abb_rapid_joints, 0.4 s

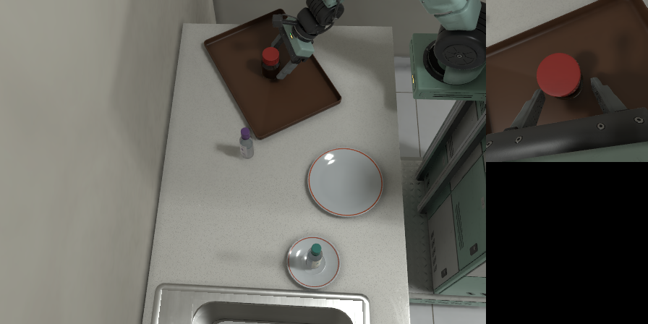R joints 18 34 -1 137 129 28 13, 657 -184 44, 53 20 -82, 36 -93 0, 76. Torso joints 749. Camera 626 683 1285, 8 -41 -91, -100 -6 -6
MoveAbsJ [17.6,33.6,-1.3,137.0,128.9,28.4,13.4], vmax, fine, tool0;
g_MoveTo 75.6;
Set_torso [749.4];

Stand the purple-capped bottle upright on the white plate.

MoveAbsJ [24.3,19.3,1.9,145.0,112.7,24.4,25.9], vmax, fine, tool0;
